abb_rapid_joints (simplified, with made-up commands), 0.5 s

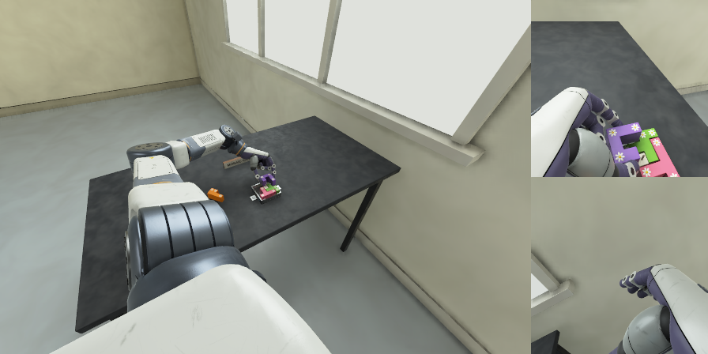R joints 42 21 -31 130 14 -86 104, 562 -51 338, 50 74 -44, 84 -54 4, 96, tips 15 -12 123, 21 106 124, 4 106 125, -13 107 122, -28 104 102. L joints -21 73 12 60 137 -69 -39, 399 592 60, -2 -67 -74, -100 2 0, 26, tips 15 -18 124, 15 -74 125, 6 -45 63, -10 -43 56, -22 -42 51. Torso joints 668. Camera 92 72 606, 37 64 -67, 86 -50 0
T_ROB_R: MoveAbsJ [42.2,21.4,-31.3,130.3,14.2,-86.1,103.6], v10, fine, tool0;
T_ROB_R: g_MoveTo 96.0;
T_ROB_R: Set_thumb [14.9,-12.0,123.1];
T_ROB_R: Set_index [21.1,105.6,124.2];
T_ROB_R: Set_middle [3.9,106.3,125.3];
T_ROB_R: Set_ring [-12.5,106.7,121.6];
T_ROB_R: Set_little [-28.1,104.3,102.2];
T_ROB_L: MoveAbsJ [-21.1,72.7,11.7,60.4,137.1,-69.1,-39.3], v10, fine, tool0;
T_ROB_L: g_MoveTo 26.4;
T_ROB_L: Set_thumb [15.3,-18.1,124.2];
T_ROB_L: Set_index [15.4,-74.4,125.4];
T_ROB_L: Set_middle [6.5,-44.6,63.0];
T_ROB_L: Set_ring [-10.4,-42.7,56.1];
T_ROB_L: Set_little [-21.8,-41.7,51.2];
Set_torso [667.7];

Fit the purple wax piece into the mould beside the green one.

T_ROB_L: MoveAbsJ [-21.3,71.5,11.5,60.5,136.5,-67.9,-39.5], v30, fine, tool0;
T_ROB_L: g_MoveTo 11.4;
T_ROB_L: Set_thumb [17.1,-37.4,120.2];
T_ROB_L: Set_index [17.4,-55.1,121.3];
T_ROB_L: Set_middle [6.5,-44.6,62.9];
T_ROB_L: Set_ring [-10.6,-42.9,55.7];
T_ROB_L: Set_little [-21.3,-41.7,51.2];
